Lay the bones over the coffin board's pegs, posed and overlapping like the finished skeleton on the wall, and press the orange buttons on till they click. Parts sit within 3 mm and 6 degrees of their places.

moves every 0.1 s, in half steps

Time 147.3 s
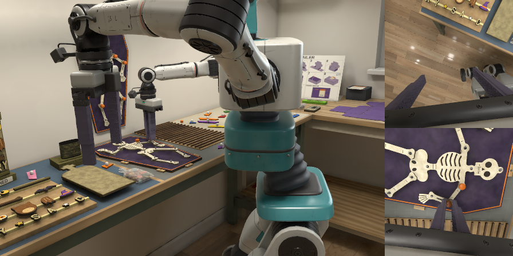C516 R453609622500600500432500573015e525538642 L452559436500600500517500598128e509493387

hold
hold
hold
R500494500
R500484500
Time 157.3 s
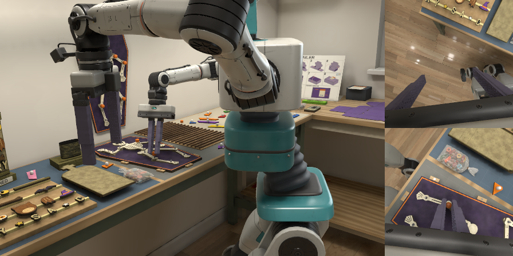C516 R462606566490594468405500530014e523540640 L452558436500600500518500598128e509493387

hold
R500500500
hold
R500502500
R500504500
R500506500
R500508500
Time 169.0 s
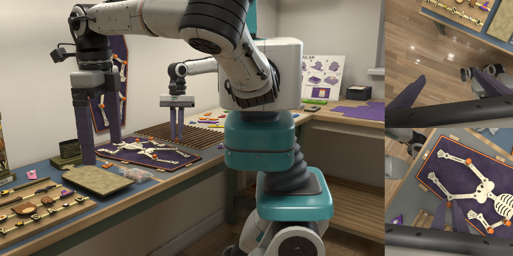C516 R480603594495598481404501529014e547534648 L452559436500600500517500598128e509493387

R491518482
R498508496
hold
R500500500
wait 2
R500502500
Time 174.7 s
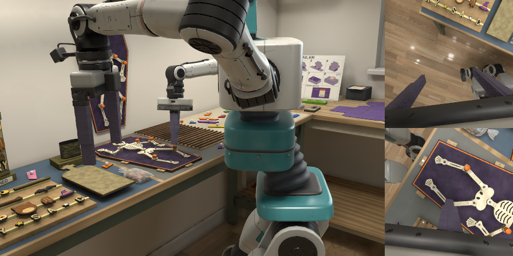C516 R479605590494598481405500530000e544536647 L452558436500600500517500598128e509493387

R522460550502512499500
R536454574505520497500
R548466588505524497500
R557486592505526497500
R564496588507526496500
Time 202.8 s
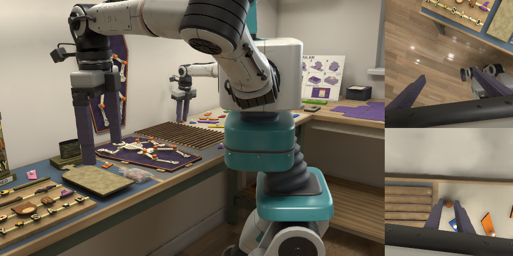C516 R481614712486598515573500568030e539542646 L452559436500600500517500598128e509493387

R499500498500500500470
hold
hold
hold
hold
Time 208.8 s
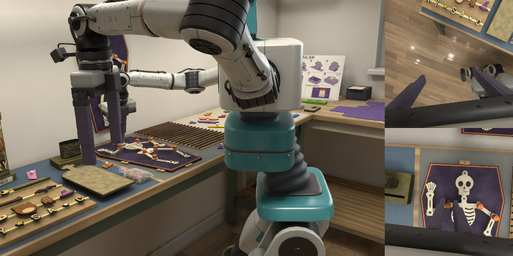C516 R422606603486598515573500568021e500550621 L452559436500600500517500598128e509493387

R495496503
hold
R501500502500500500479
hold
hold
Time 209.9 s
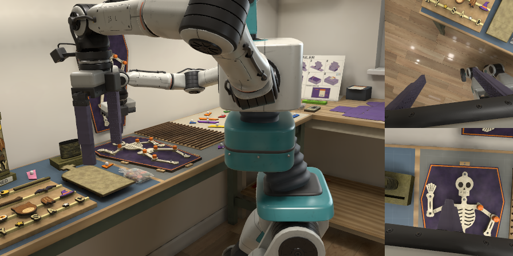C516 R422606603486598515573500568000e500550621 L452559436500600500517500598128e509493387

hold
hold
R500516500
R498526501
R498534501
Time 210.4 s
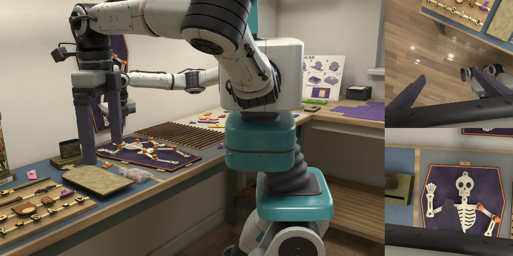C516 R421606603486598515573500568000e500550621 L453558436500600500518500598128e509493387

R499540503
R499542503
R499540503
R499530503
R500520500
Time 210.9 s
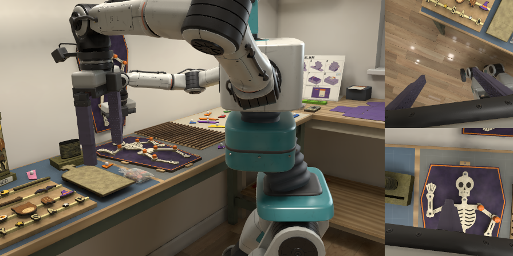C516 R421606603486598515573500568000e500550621 L453559436500600500517500598128e509493387

R500512500
R500504500
hold
hold
hold
R499498498
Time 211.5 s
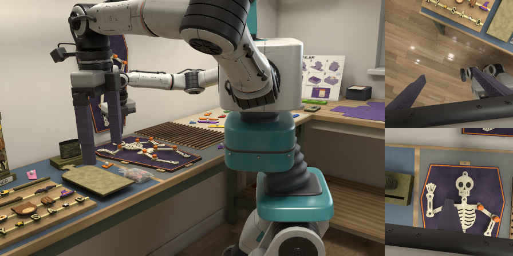C516 R422606603487598515573500568000e500550621 L452558436500600500517500598128e510493387

R500492500
R510480506500502500500
R524468517500504500500
R549456533501508502500
R574450551501512502530
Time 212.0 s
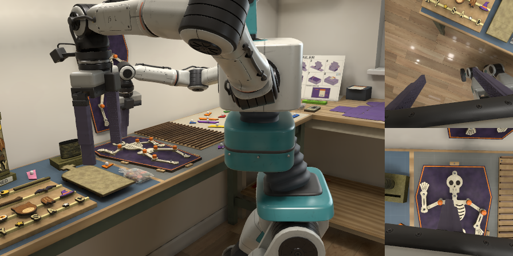C516 R429598608486598516576500565000e504548626 L452559436500600500517500598128e510493387

R593466562500514500500e578484567
R603488568502516499500e593486566
R607500570502516499500
R604502569502516499500
R606502569502518499500
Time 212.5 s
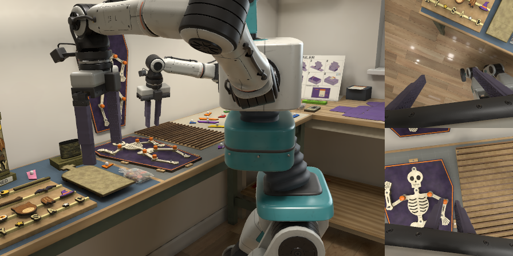C516 R457595627487597520585500553030e530544643 L452559436500600500517500598128e509493387

R606500569502518499500
R605500571500516500500
R604502569500516500500
R604500569502516499500
R604500569502516499500
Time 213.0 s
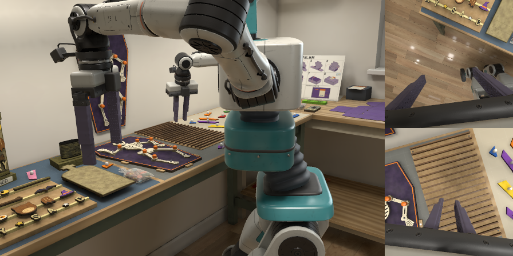C516 R483595644489597522591501541030e563529648 L452559436500600500517500598128e509493387

R606500569502516499500e608422477
R606500569502518499500
R604500569503518501500
R604500569502516499500
R604498569502516499500
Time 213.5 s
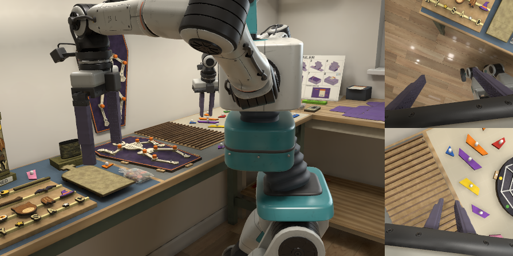C516 R515595665493596526597500524030e589509639 L452559436500600500517500598128e509493387

R604500569503516501500
R606500569503516501500
R606498569504516498500e545482461
R604498569504518498500e539492466
R604500569502518499500
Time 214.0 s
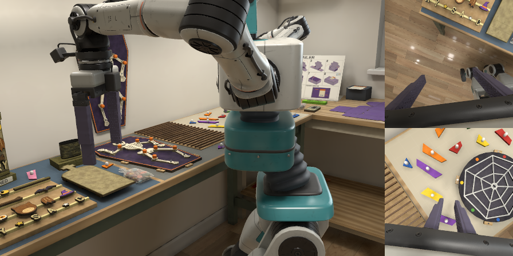C516 R544595683497596529600500509030e603502627 L452559436500600500517500598128e509493387

R604500569502516499500
R603500568504516500500
R603500568504516500500
R606500569502516499500
R604500569502518499500
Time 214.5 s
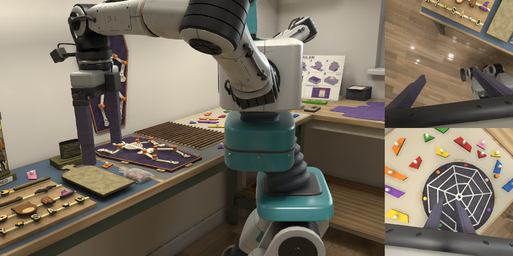C516 R573595702501595530600501493030e608503622 L452559436500600500517500598128e509493387

R603500568504518498500
R603500568504516498500
R606504569504516498500
R606516569504516498500
R601528567504516498500
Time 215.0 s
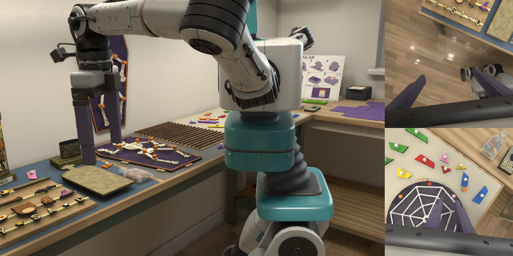C516 R601597721507595532598501478030e608512626 L452559436500600500517500598128e509493387

R587538558504514498500
R570542547504512498500
R543532530
R519520515501504497500
hold
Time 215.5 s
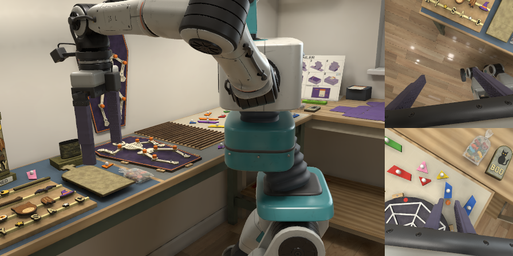C516 R615605729509594532596501471030e600525634 L452558436500600500517500598128e510493387

hold
hold
R500510504
R500520509
R498528510
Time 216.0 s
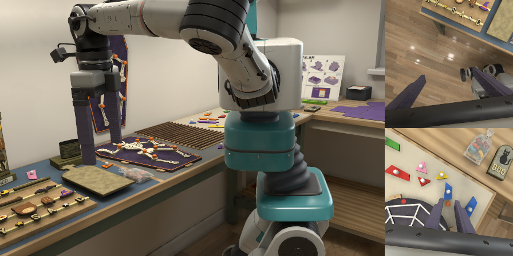C516 R615608731510594532596500471030e598527636 L452559436500600500518500598128e509493387

R498528505
R501524502
R501518502
R500512500
hold
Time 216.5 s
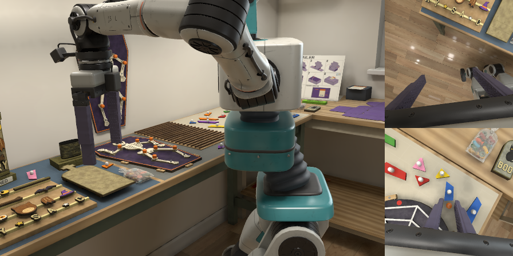C516 R615614731510594533596500471030e596532637 L452559436500600500517500598128e509493387

hold
R500500500
R500502500500500500470
hold
R500500500
hold
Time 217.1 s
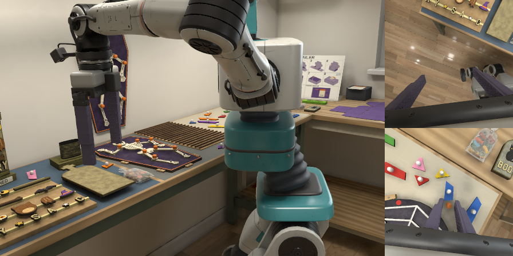C516 R615614731510594533596500471030e596532637 L452559436500600500517500598128e509493387

hold
hold
hold
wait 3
R500486500
R500468500
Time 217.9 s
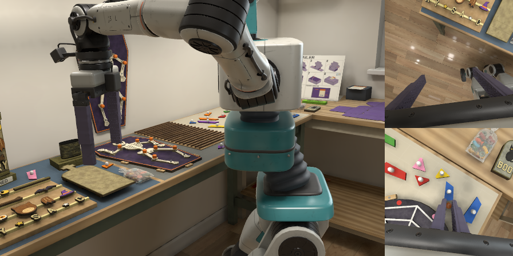C516 R615613731510594533596500471014e596531637 L452559436500600500517500598128e509493387

R495442496
R485426490500496500500
R463434472500490500500
R438452456501486502500
R417474440501482502500
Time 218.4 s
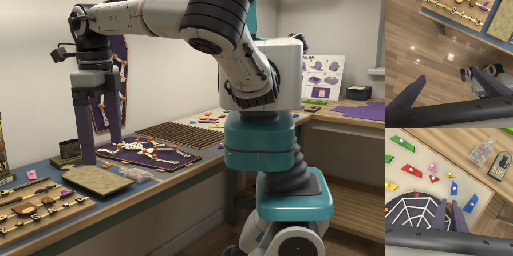C516 R607597725509594534597499477014e605517630 L452559436500600500517500598128e509493387

R402492429498478501500
R396500426498476501500
R396502426499476503500
R397504425499476503500
R397504425498476501500
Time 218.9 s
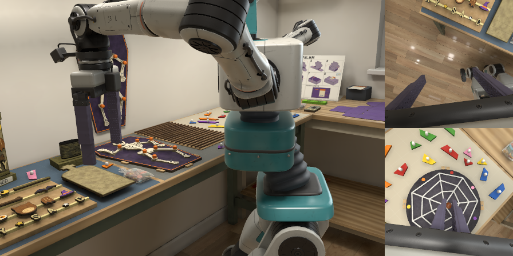C516 R579595706501594535600500498014e611505620 L452559436500600500517500598128e509493387

R397502425498476501500
R396502426498476501500
R397502425498476501500
R397502425498476501500
R397502425498476501500
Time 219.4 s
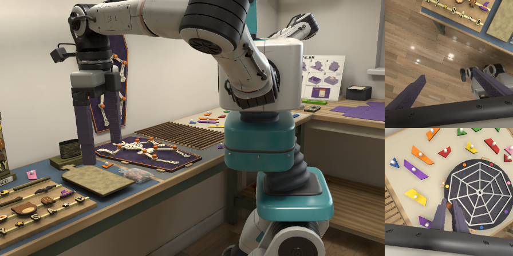C516 R551596686494594534598499521014e608500620 L452559436500600500517500598128e509493387

R397502425498476501500
R397500425498476501500
R398500427498476501500
R398500427499476503500e465528541
R397502425499476503500
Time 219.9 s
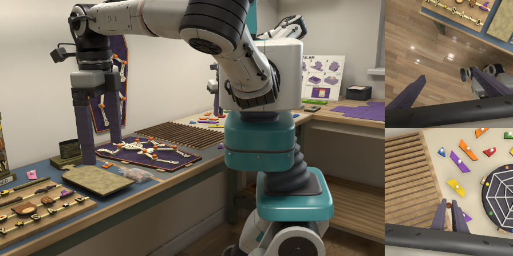C516 R523596665486594531591500542014e600502629 L452559436500600500517500598128e509493387

R397500425500476500500
R397502425500478500500
R397502425500478500500
R400500426498476501500
R400500426498476501500
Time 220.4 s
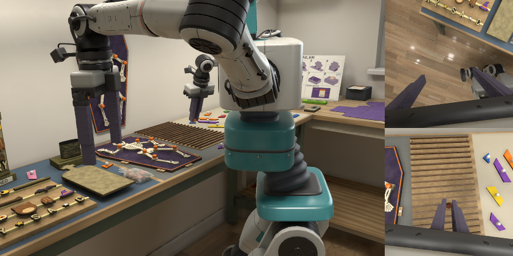C516 R495596645480594527579500561014e580516644 L452559436500600500517500598128e509493387

R397500425500476500500
R397500425501476502500
R397500425501476502500
R399500424500476500500
R398502422500476500500e379558480
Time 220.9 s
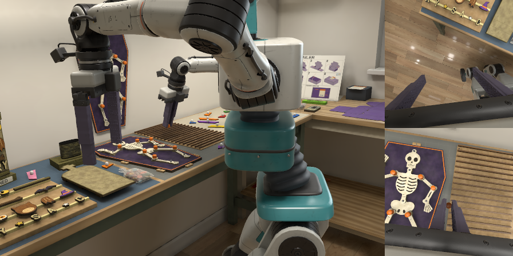C516 R470596626475594523566499575014e549539648 L452558436500600500517500598128e509493387

R398500422499476503500
R399500424499476503500
R399502424500476500500
R396504423501476502500
R399514424499478503500
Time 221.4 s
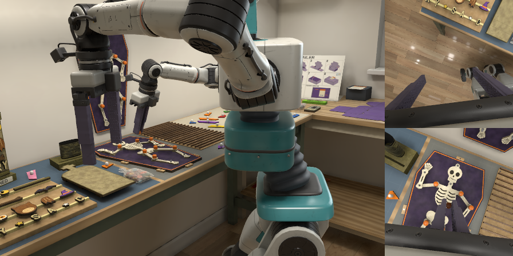C516 R439596604471594516545499589014e519548636 L452559436500600500517500598128e509493387

R405526426499478503500
R416536435499480503500
R430540449499484503500
R456532469499490503500
R482520487
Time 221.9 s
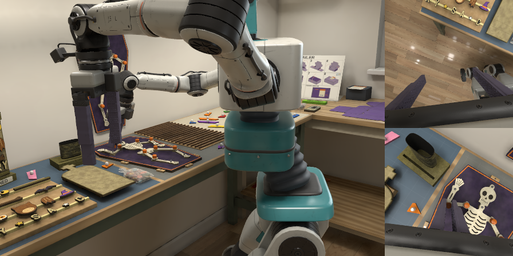C516 R420604589468594511531500595014e502553622 L452559436500600500517500598128e509493387

R496510497499498503500
hold
hold
hold
R499502503
R499504503
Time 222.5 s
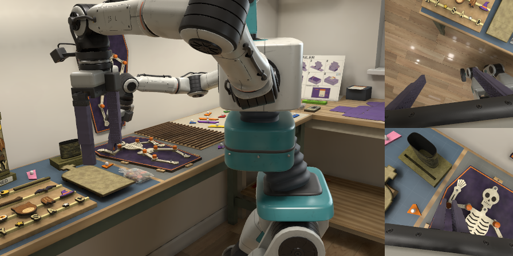C516 R418606588467594510529500596014e503554622 L452559436500600500517500598128e509493387

R500506500
R500508500
R500512500
R500512500
R500508500
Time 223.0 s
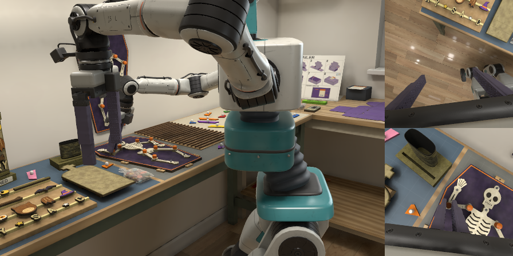C516 R418608588467594510529500596014e503555622 L452559436500600500517500598128e509493387

hold
hold
R500504500501500497510
R500504500501500497507
R500504500500500500500
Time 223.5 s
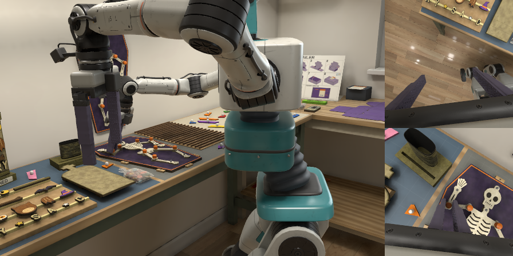C516 R418609588468594510530500596024e503554621 L452559436500600500517500598128e509493387

hold
R500492500
R498480501e495484503
R494478501
R492486502
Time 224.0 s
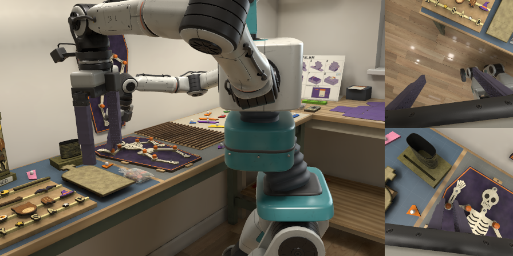C516 R417606588467594510529500596021e502553622 L452559436500600500517500598128e509493387

R494492501
hold
hold
R500500500500500500479
hold
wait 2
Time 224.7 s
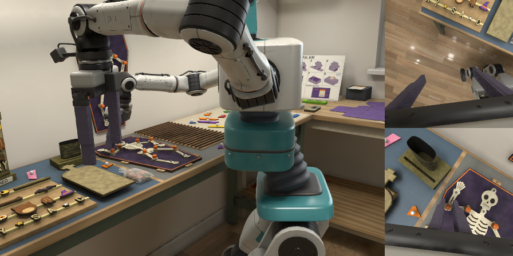C516 R417605588467594510530500596009e502552622 L452559436500600500517500598128e509493387

hold
hold
hold
R500506500
R500510500
R500508500
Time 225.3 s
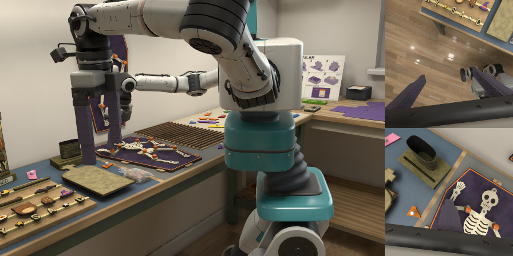C516 R417605588467594510530500596000e502552622 L452558436500600500517500598128e509493387

hold
hold
R500516500
R498526501
R496536502
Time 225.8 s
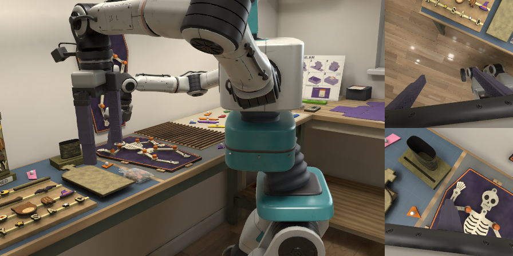C516 R417606588466594510530500596000e502553621 L453558436500600500518500598128e509493387

R496542502
R496544502
R496542502
R499532503
R501520502
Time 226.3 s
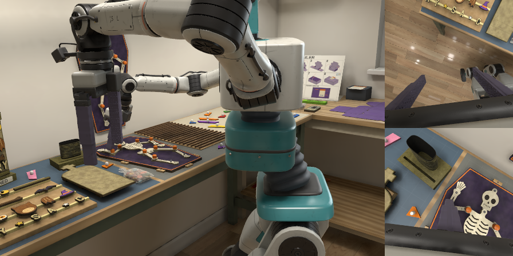C516 R417606588467594510530500596000e502553621 L453559436500600500517500598128e509493387

R501512502
R500506500
R500504500
hold
hold
R500500500
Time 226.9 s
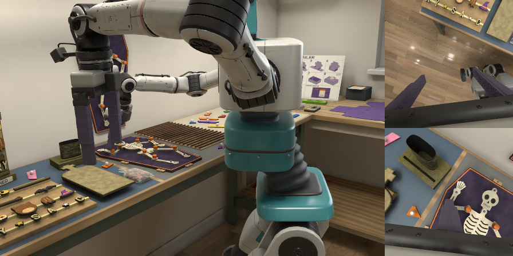C516 R417606588467594510530500596000e502553621 L452558436500600500517500598128e509493387

R502494499500500500540
R511476499498500496540
R527458499498500492540
R554446496495500487540
R580438494494500480540
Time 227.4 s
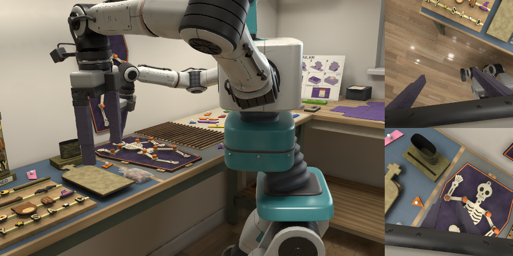C516 R426596588474596508529500596049e502550623 L452558436500600500517500598128e509493387

R596432493493500474540e513466525
R602428492492500472523e513444529
R600430493492500472500e517430532
R592438495493500474500e520426530
R568456496494500480500e518444522
